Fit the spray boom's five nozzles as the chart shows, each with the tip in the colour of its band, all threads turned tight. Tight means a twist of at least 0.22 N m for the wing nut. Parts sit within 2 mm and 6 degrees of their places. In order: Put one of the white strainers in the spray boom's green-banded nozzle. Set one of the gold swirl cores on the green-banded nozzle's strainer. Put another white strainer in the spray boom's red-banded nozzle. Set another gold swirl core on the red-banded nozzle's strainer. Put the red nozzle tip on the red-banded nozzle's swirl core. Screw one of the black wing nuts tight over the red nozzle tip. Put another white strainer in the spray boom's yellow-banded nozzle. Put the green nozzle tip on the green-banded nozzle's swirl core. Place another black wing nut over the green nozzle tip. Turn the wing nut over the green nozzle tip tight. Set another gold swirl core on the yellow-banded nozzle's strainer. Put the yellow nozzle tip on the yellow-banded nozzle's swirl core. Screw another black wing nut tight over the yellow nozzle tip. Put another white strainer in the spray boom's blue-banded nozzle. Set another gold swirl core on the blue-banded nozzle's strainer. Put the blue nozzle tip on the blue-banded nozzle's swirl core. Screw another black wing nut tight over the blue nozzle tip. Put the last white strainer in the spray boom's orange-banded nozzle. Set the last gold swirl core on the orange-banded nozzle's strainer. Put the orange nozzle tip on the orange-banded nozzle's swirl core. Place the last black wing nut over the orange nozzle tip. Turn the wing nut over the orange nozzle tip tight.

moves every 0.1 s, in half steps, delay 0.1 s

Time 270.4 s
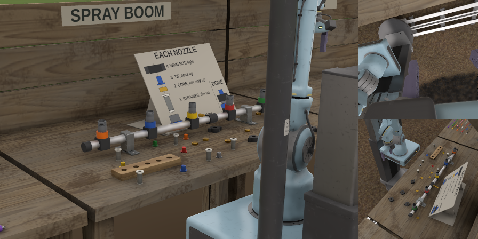C515 R596556664500600501577500564072e574498586

hold
B500496500
B500485500
B500470500
B501457500
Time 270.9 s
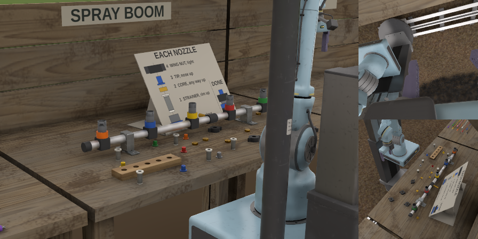C515 R597555665500600501577500564072e575497588

B501448500
B500444500
B500442500
B501447500
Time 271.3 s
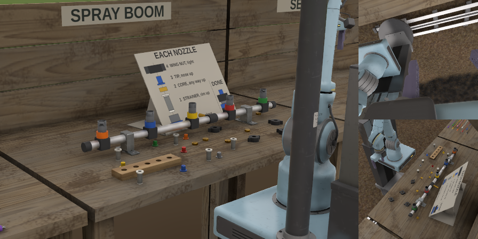C515 R616556681500600501577500564072e591498601

B501455500
B500467500
B500480500
hold
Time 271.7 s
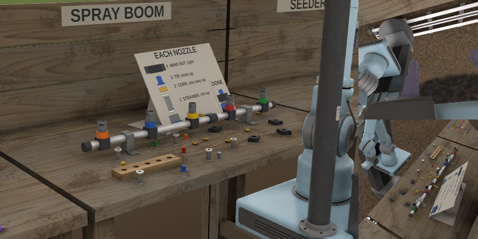C515 R630556693499600501577500564072e607498614

hold
hold
hold
hold
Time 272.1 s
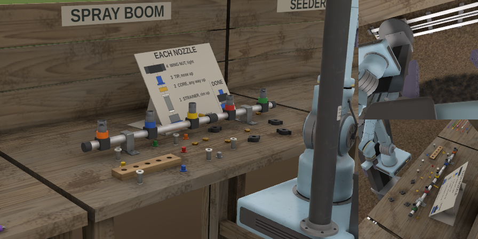C515 R630556693500600501577500564072e608498615

hold
R489492496500500500460
R474486491500500500460
R447498481500500500460
R429516473500500500462
